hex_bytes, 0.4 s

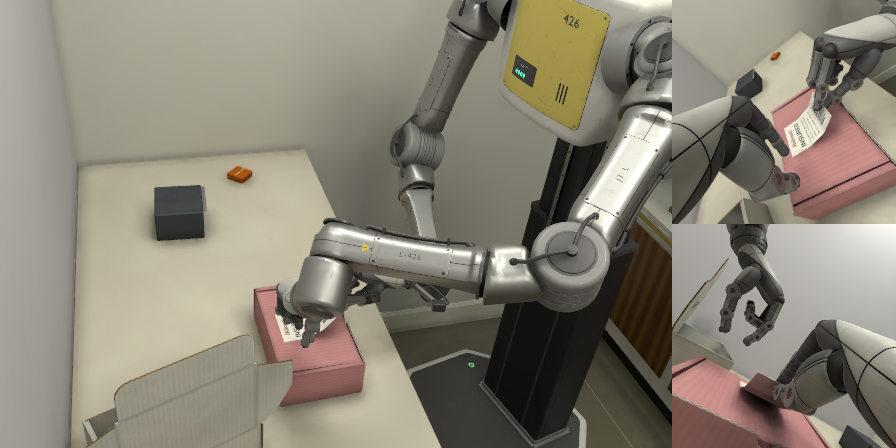R 51 916 1014, -74 64 -22, -63 -77 -13, 0, tips 18 44 133, 18 55 135, 7 48 68, -11 46 60. L 1 886 909, -2 100 4, 35 5 -94, 13, tips 15 -30 134, 17 -71 135, 7 -47 80, -11 -43 71. Base. Camera 1037, 4 58 81, 100 -7 0

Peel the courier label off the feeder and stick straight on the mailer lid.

7F0777849800800800FEA80080C7F48008008008008008008008008008D348B89A80180C82EDF0800800800800800800800800800800800800800800800
